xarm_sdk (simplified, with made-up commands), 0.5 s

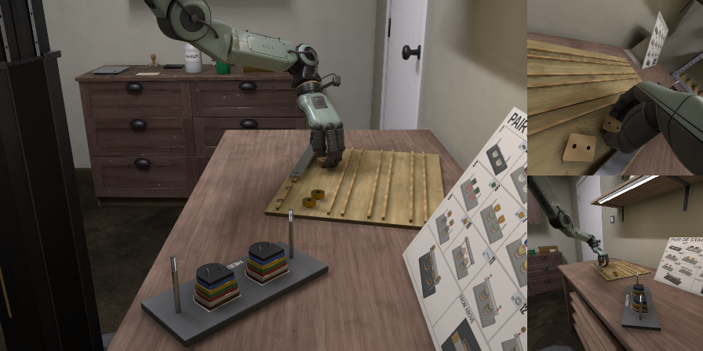R 538 312 30, 0 0 -100, 57 -82 0, 29, tips 20 32 149, 31 79 150, 9 81 150, -13 48 74. Base. Camera 737 -925 452, -27 90 -35, 96 28 -2
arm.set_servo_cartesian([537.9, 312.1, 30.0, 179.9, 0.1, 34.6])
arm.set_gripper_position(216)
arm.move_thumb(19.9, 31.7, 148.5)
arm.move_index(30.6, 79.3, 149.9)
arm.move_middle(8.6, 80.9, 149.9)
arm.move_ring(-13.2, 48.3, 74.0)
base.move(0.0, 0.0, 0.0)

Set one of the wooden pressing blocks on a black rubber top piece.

arm.set_servo_cartesian([537.6, 307.9, 51.1, 180.1, -0.3, 35.0])
arm.set_gripper_position(107)
arm.move_thumb(20.5, 44.9, 145.2)
arm.move_index(29.8, 73.9, 148.5)
arm.move_middle(8.3, 74.3, 148.0)
arm.move_ring(-13.3, 49.6, 69.5)
